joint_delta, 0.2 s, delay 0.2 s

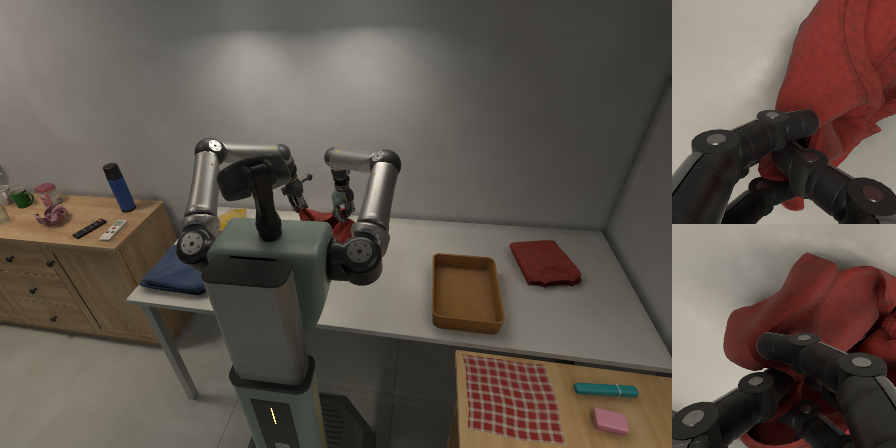R joints 113 11 -120 75 -69 26 38, 628 -87 163, 4 0 -100, -43 90 -2, 0, tips 0 -2 143, 23 -6 141, 0 14 148, -23 -6 143. L joints 122 15 -135 81 -48 32 -159, 656 110 185, 12 -13 -98, -76 -65 -1, 0, tips 0 1 143, 23 11 141, 0 -13 150, -23 7 141. Torso joints 676. Base. Camera -712 -354 1108, 79 18 -58, 18 -98 -7

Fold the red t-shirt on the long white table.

R570529499570490500390500t500517489i500499500m500480492r500497498 L549512512556477480520500t500483489i500500500m500523491r500501500 B500500500
